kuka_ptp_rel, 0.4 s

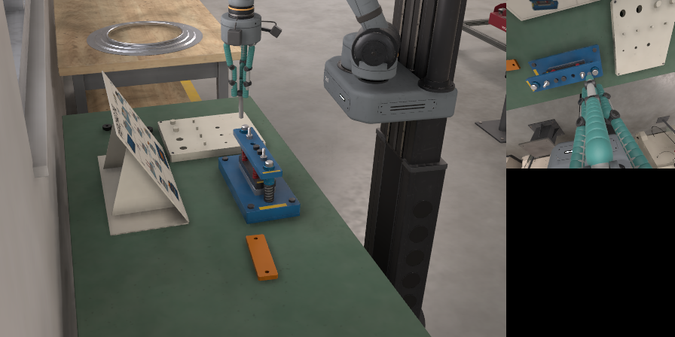R joints -75 102 19 109 -16 60 -78, 400 -1 256, 1 -1 -100, 57 -82 1, 19. Torso joints 849. Base. Camera 685 1518 879, -18 -86 -48, -98 20 1

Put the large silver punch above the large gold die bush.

PTP_REL {A1 -13.68, A2 5.86, A3 4.04, A4 4.77, A5 3.25, A6 -10.61, A7 10.92}
GRIP(13.1)
SET_torso({t1 6.8})
